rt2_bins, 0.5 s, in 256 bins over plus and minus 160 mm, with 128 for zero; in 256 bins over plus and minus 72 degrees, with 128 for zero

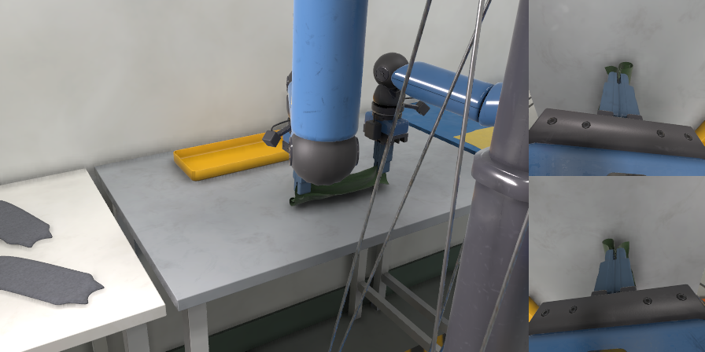R 335 -142 53, 0 -1 -100, -100 2 0, 3. L 339 71 53, 0 0 -100, 100 -2 0, 3. Base. Camera -506 643 574, 78 -44 -44, -49 -87 0

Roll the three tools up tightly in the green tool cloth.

0 163 127 130 128 128 128 240 163 127 130 128 128 128 242 128 128 128
